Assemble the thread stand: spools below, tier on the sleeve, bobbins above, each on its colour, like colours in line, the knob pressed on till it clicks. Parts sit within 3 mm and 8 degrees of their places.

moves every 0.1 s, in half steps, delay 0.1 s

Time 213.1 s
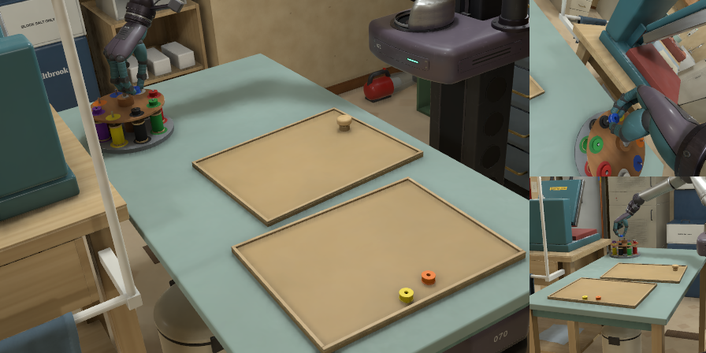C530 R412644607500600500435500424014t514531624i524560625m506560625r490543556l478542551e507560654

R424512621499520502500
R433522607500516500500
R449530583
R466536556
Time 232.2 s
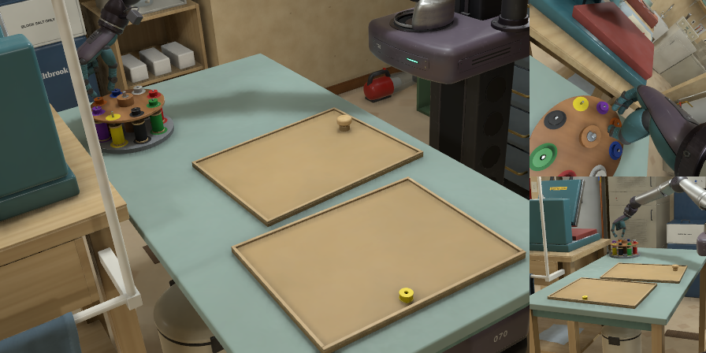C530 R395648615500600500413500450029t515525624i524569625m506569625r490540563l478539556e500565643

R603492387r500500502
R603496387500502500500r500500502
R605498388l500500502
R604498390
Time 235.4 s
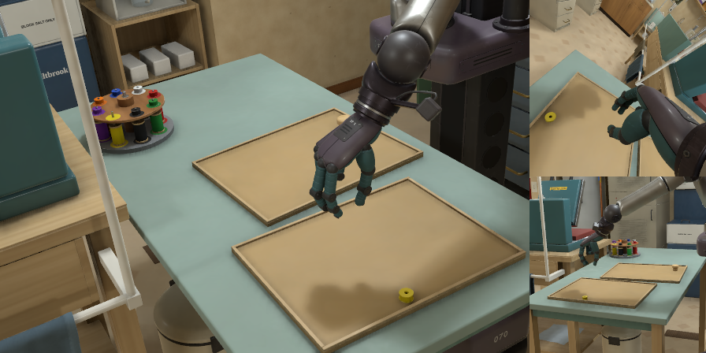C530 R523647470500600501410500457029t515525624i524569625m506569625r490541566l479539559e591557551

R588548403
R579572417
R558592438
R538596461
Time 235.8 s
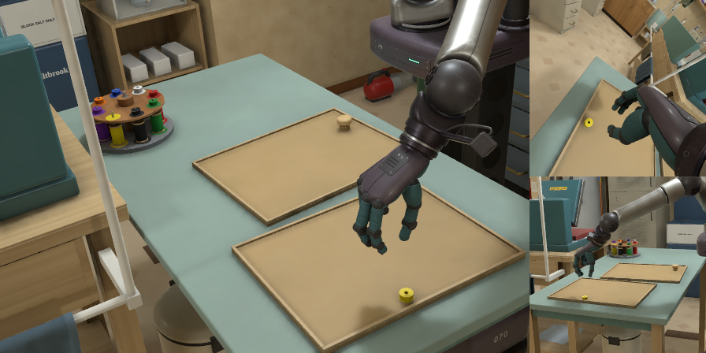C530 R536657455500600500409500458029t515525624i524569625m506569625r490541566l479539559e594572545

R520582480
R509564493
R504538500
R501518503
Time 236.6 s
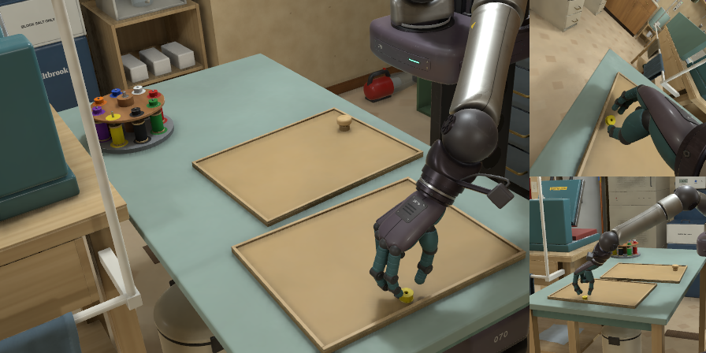C530 R539670453500600500409500458029t515525624i524569625m506569625r490541566l479539559e594581542

hold
hold
R498496506
hold
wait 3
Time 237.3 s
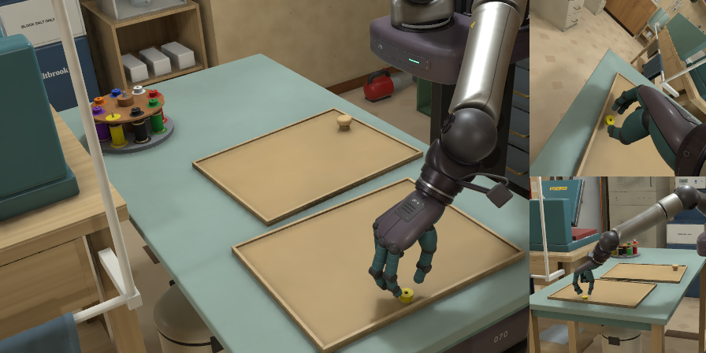C530 R538670453500600500409500458029t515525624i524569625m506569625r490541566l479539559e594581542

R501508503
R501518503
R503526503
R501524503t500504500i500495500m500495500
R501518503
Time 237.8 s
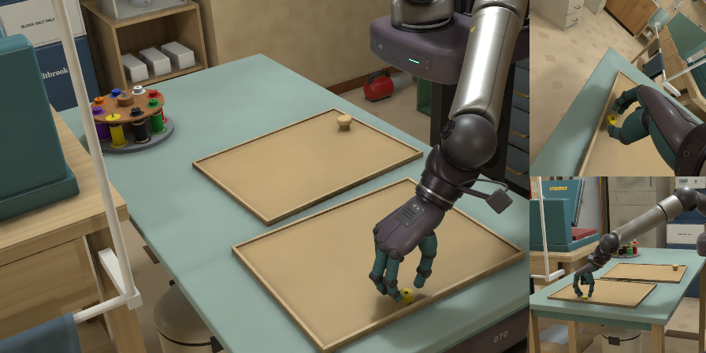C530 R538673453500600500409500458028t515525624i524568625m506568625r490541566l479539559e594583541

R501510503t500504500i500495500m500495500
Rt500504500i500495500m500495500
Rt500504500m500496500
hold
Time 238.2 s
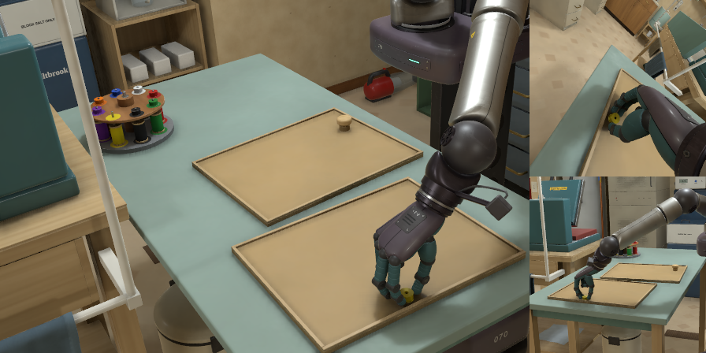C530 R539675453500600500409500458018t515529624i524562626m506562626r490541566l479539559e594584541

Rt500502499i499498499m500499499
Rt500507498i499496499m500497498r500500498l500500498
Rt501512496i499494498m500495497r500500497l501500497
Rm500495498
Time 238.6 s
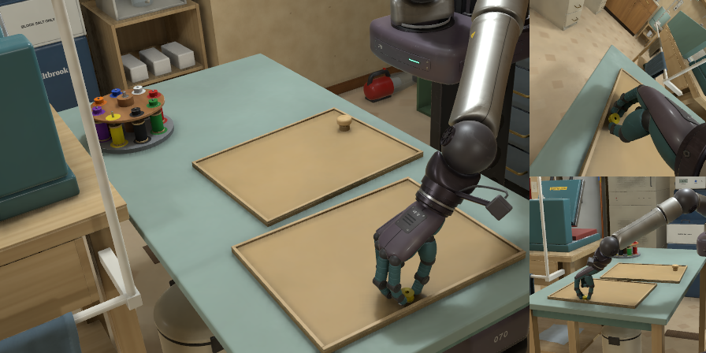C530 R539675453500600500409500458016t515531624i524561625m506561625r490541564l479539558e594584541

Rt501512497i499494498m500494498r500500497l501501497
R501484503r500500497
R499460502l500500498
R495424507500496500500r500500497l500500498
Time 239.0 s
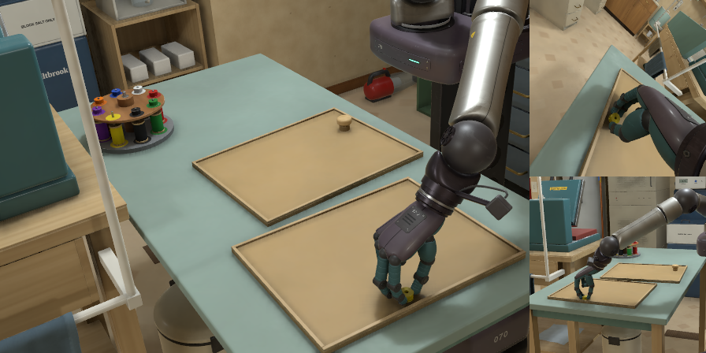C530 R538674453500600500409500458015t515531624i524561625m506561625r490541561l479540555e594584541

R487390517500494500500
R472376534500492500500r500501497l500501498
R454376553500492500500
R436398574500490500500
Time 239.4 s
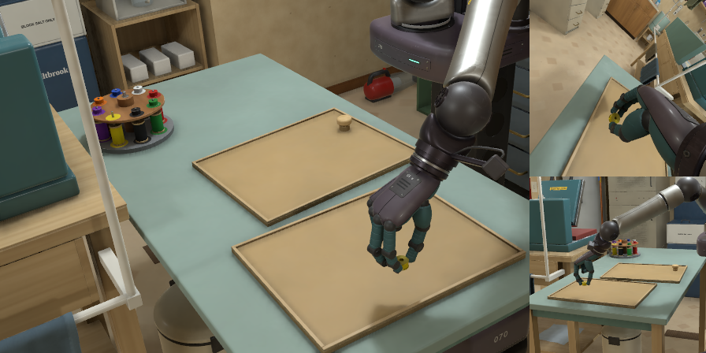C530 R536658456500600500411500455015t515531624i524561625m506561625r491541558l479540553e594573544

R418426591500490500500r499501498l500501499
R407456604500490500500
R402478611500490500500
R399490614500492500500
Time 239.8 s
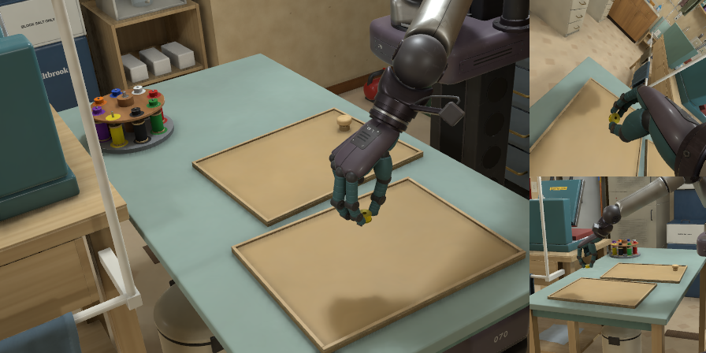C530 R523646469500600500413500450015t515531624i524561625m506561625r490542556l478542552e590556552

R399496614500490500500
R399498614500490500500
R399498614500490500500
R400498612500490500500
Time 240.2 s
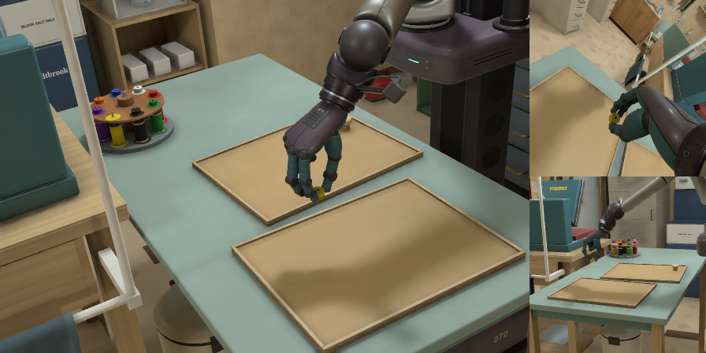C530 R504646489500600500416500445015t515531624i524561625m506561625r490542556l478542551e575543561

R399498614500492500500
R397498613500492500500
R397498613500492500500
R397496613500490500500
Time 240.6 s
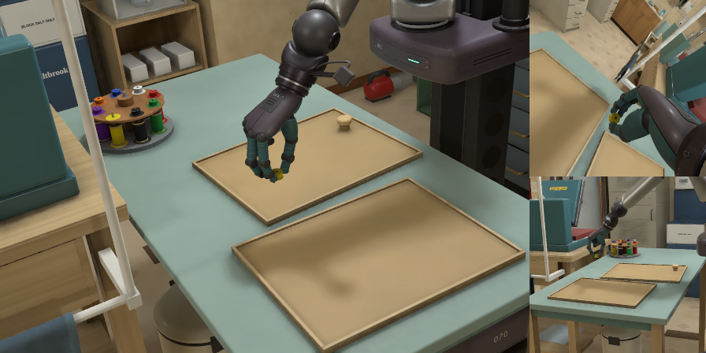C530 R488646507500600500419500441015t515531624i524561625m506561625r490542556l478542551e558536571

R399496614500490500500
R399496614500490500500
R399498614500490500500
R397496613500490500500
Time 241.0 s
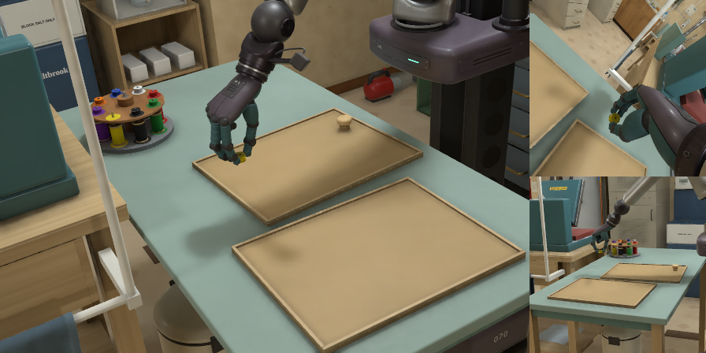C530 R473646523500600500422500437015t515531624i524561625m506561625r490542556l478542551e544533582

R395496612498490499500
R396496615498492499500
R396498615498492499500
R396498615500492500500
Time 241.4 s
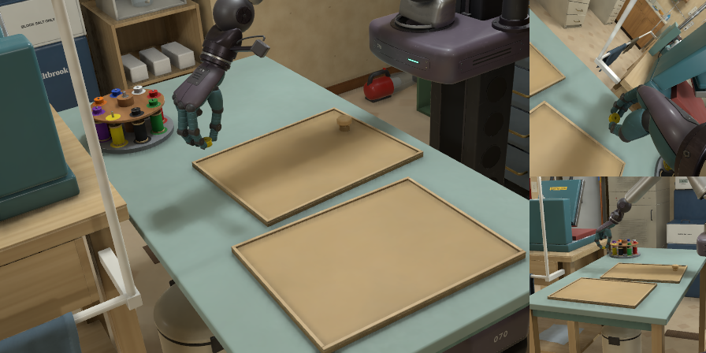C530 R457646540500600500426500433015t515531624i524561625m506561625r490542556l478542551e527534601

R396498615500492500500
R396498615500490500500
R398498615499490502500
R399498614497490501500e450554592
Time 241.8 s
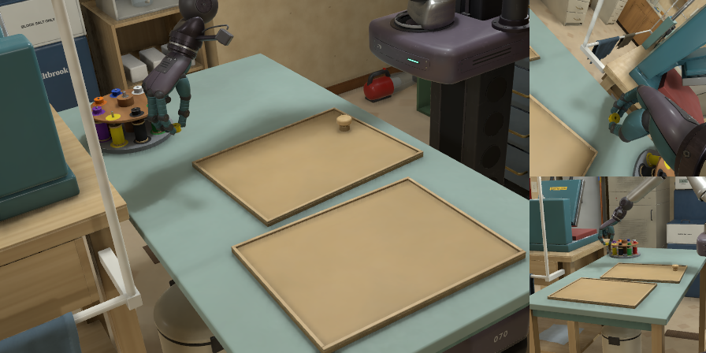C530 R440646558500600500429501429015t515531624i524561625m506561625r490542556l478542551e516540619

R399498614497492501500e454558581
R398500611498492499500e456564571
R398500611500492500500e458572565
R400500612500490500500
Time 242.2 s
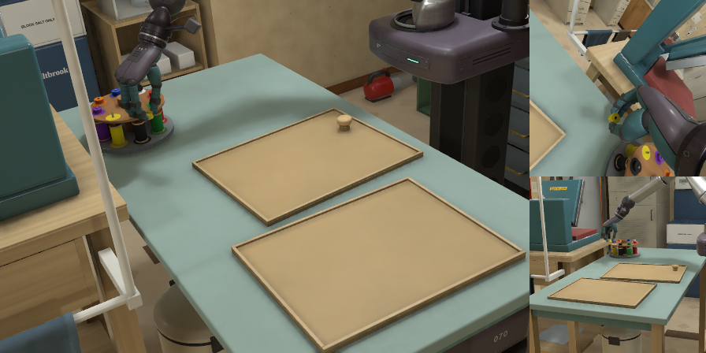C530 R423646576500600500433500426015t515531624i524561625m506561625r490542556l478542551e508549633

R400502612500490500500
R406506606499492502500
R414514596499494502500
R433522575
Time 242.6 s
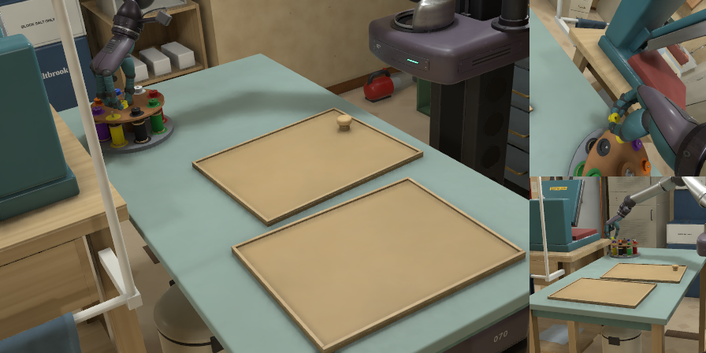C530 R405647595500600499437500422015t515531624i524561625m506561625r490542556l478542551e500565643

R454528553502498501500
R475526531
R490516515
hold
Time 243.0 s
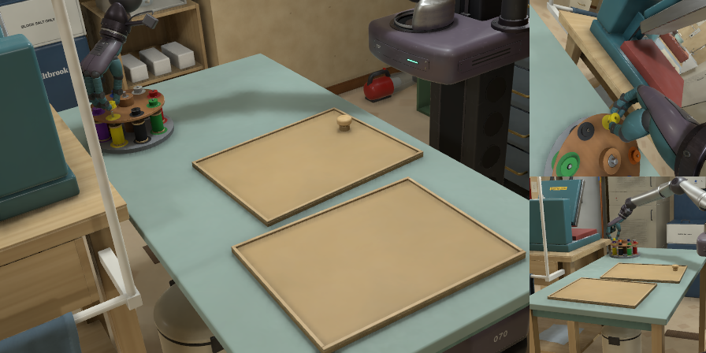C530 R399651602500600500438500421015t515531624i524561625m506561625r490542556l478542551e497573643

hold
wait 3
R503498497
R504498495
hold
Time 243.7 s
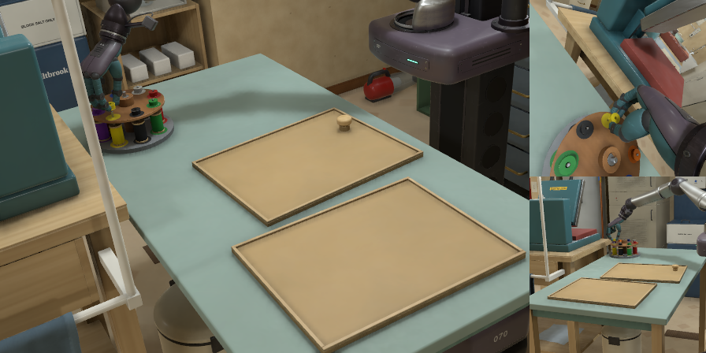C530 R399651603500600500438500422015t515531624i524561625m506561625r490542556l478542551e496574643

hold
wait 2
R503500499
R502502501
R502506501
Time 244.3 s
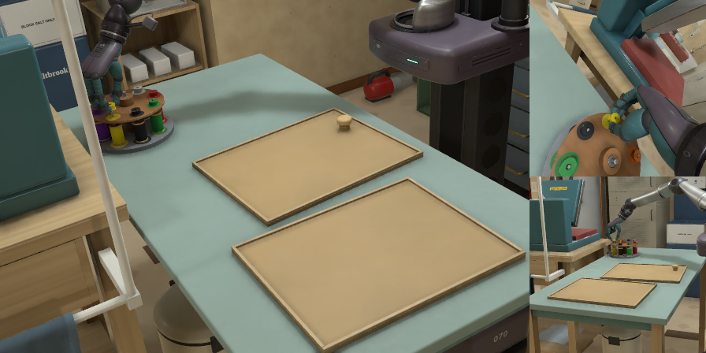C530 R399651602500600500438500422015t515531624i524561625m506561625r490542556l478542551e496574643

R502510501
R502512501
R502512501
R503512499
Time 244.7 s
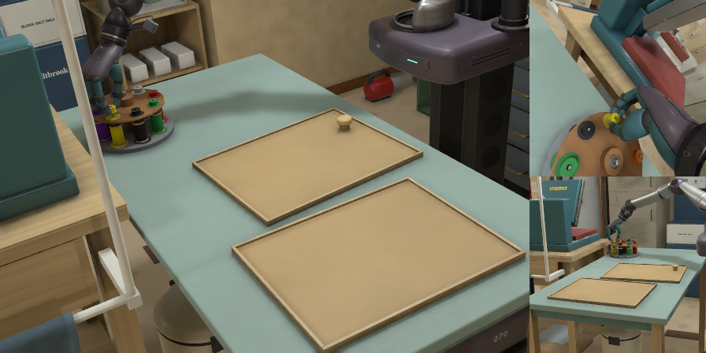C530 R399653602500600500438500422015t515531624i524561625m506561625r490542556l478542551e496575643

R503512499
R504514500
R504514500
hold
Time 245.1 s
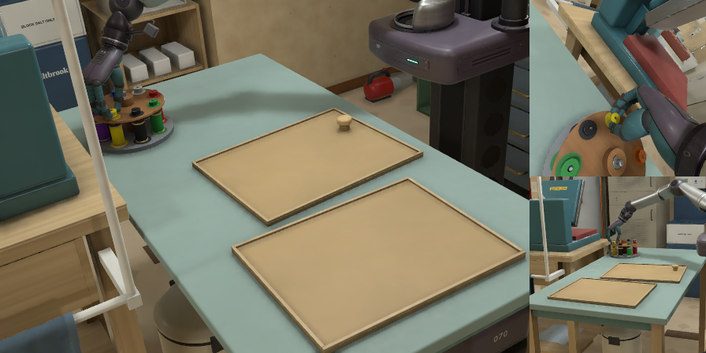C530 R399656602500600500438500422015t515531624i524561625m506561625r490542556l478542551e496576643

hold
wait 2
R502498501t501506498i499497499m500498499
R502496501t501500500i500499500m500499500
Rt500498500i500502500m500502500
